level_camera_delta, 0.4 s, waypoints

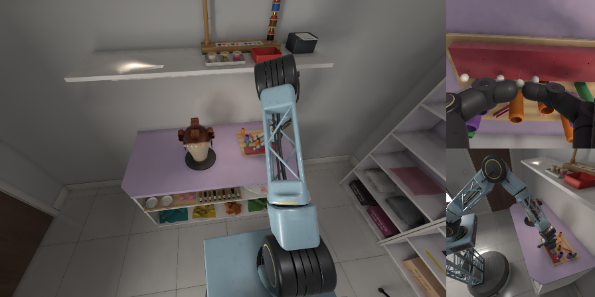R 312 854 809, -5 97 25, -99 -2 -14, 4, tips 0 -15 158, 30 106 172, 0 12 160, -30 110 168. Base. Camera 938, 0 74 67, 100 0 0

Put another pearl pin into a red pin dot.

R473454458502525521496t500507496i500502498m500490495r500489507 B500500500
